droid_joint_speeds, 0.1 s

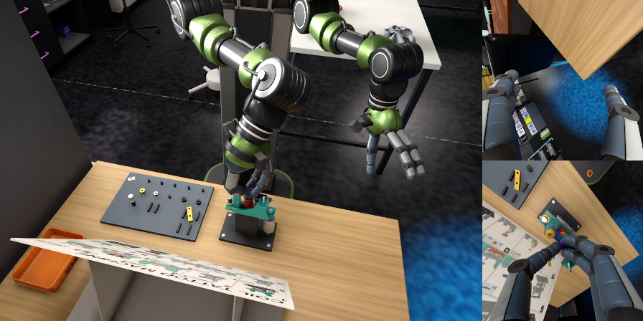R joints -41 28 69 -36 -92 -98, 545 104 1023, -4 5 -100, -72 69 6, 0, tips 0 -11 144, 12 9 146, -12 5 145. L joints 29 -16 118 0 -97 0, 413 404 1008, 61 33 -72, -63 -34 -69, 126, tips 0 75 145, 12 -74 147, -12 -74 147. Torso joints 816. Base. Camera 952 165 1533, -68 -13 -72, -20 98 1

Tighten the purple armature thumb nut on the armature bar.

[0.00, 0.05, -0.08, 0.00, -0.09, 0.14, 1.00, 0.000, -0.040, 0.015, 0.000, 0.039, 0.015, 0.000, 0.023, 0.010, 0.00, 0.00, 0.00, 0.00, 0.00, 0.00, 0.00, 0.000, 0.000, 0.000, 0.000, 0.000, 0.000, 0.000, 0.000, 0.000, 0.000, 0.000, 0.000, 0.00]
